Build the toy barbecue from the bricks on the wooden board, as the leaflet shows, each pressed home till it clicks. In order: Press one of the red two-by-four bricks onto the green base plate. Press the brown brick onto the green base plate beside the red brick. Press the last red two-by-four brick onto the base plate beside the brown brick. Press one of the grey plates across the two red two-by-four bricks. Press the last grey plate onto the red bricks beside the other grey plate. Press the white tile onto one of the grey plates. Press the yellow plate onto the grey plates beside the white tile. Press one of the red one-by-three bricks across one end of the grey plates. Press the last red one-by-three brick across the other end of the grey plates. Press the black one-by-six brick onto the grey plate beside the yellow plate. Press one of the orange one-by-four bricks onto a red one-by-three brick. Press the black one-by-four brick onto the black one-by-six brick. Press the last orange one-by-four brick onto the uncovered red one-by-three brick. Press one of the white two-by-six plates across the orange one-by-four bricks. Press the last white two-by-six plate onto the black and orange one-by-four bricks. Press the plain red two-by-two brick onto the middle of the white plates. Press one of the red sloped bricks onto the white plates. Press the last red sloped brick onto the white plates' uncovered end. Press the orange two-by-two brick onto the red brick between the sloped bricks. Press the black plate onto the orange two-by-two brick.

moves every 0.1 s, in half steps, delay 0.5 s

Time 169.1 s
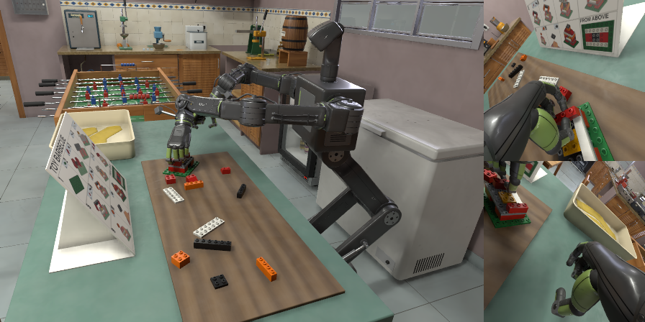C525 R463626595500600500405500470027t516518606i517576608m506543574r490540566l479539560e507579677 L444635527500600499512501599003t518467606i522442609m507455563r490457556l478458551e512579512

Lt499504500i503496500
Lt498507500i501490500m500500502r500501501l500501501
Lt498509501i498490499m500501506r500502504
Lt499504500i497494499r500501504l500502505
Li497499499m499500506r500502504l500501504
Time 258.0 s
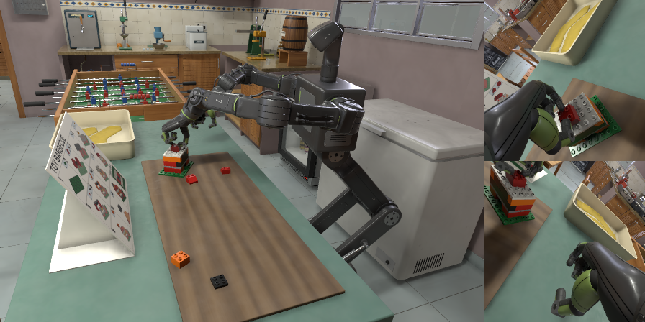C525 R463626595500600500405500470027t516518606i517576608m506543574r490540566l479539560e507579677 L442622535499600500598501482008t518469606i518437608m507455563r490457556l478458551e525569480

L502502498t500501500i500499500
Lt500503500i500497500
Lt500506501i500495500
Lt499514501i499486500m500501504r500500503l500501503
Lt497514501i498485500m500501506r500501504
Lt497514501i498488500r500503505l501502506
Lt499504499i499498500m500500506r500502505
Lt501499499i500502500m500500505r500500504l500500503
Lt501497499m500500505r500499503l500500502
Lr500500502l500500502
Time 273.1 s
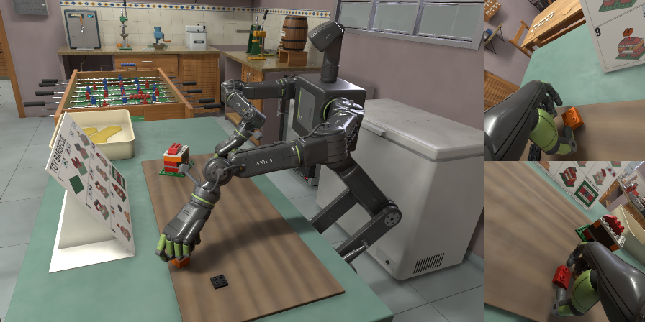C525 R491644532500600500405500470027t516518606i517576608m506543574r490540566l479539560e492587614 L469638406500600500566500575025t516481607i516425608m506456574r490459566l478461559e558579449

Rt501512500i501488500 L502498504t501496500i501505500
R500498502 L502500504500498500500
Ri501488500 L504502504i501505500
Rt500500499i500500499 L502502504498498500500i500505500
Rt500497499i501497498m500500499r500500499l500500499 L502500504t500499500i500504500
Rt500501498i501493496m500500497r500500497l500500497 L503500506500498500500t500497500
Rt500504498i501492497l501500497 L502506504t500496500
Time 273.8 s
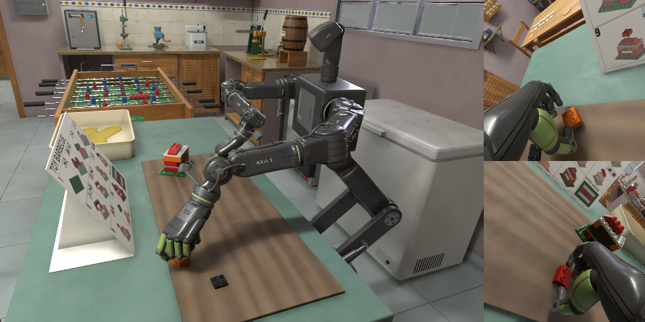C525 R491644532500600500405500470020t517523607i517571608m506543574r490540566l479539560e492587614 L469638407500600500566500575022t517479607i517428608m506456574r490459566l478461559e558579449

Rt500506498m500500497r500500497 L502512504t500496500
R502490502t500509497i501490497m500500497r500500497l501501497 L502508504t500499499i500503499
R502478502m500500497 Lt500498500i500501500
R500460502498500500500m500500497r500500497 Lt500499499i500503499
R492444505498502500500i502489496m500500497r500501497l500500498e498466504 Lt501495498i501506498m501500497r500500497l501500498e496502502
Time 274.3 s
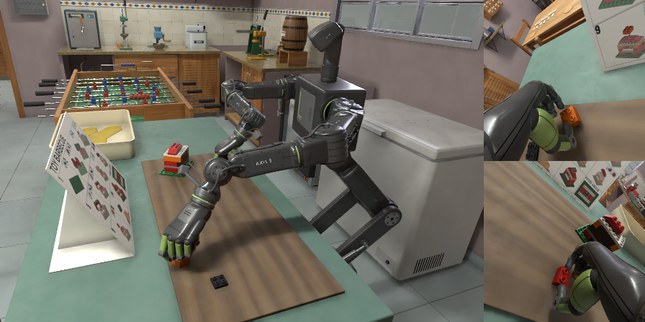C525 R491644532500600500405500470017t517523606i518566607m506543572r490540564l479539558e492587614 L469639407500600500565500576015t517475607i517433608m506456574r490459566l478461559e558580449

R465432514500510500500 Lt501500500i500500501m500500501r500500501l501500500
R440426520500518498500m500500497r500501497l500500498 Lt500501501m500500501r500500501
R426426524500522498500 Li499496502l500500501
R420432526500524500500
R416438527500526500500m500501498r499501499l500501499 Li499497501
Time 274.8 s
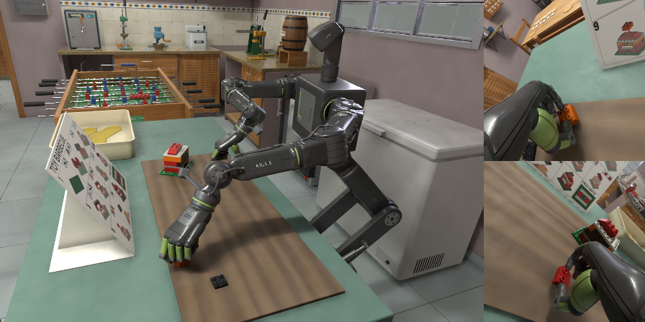C525 R491638532500600499405500470015t517525607i517567608m506544568r490540560l479540555e492585614 L469641407500600500565500576011t517472606i518435607m506456574r490459566l478461559e558580449

R414446527500526500500e504468498
R416468527500526502500
R418490525498526502500t500507497i502489495r500502499l500501499
R432508523500522502500
R448510517500516502500
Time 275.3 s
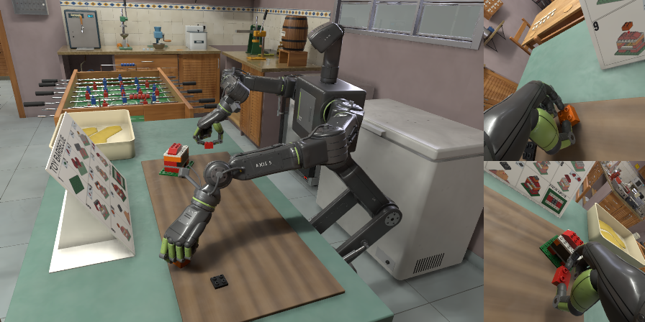C525 R472619537500600500401500488015t517525607i517567608m506544564r490541557l479540552e492575618 L469641407500600500565500576011t517472607i518435607m506456574r490460566l479461559e558580449

R467510511500510502500
R485510508
hold
R500500502
R500498502498502500500
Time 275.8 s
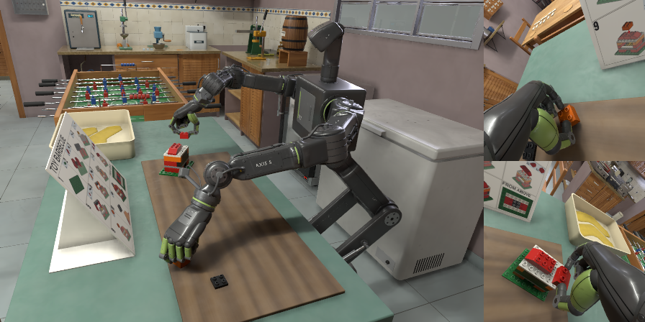C525 R450615543500600500401500511015t517525606i518567609m506545563r490543556l478542551e492572617 L469641407500600500565500576011t517472607i517434607m506456574r490460566l479461559e558580449

hold
R502498502500500500500 Li499498502
hold
hold
hold
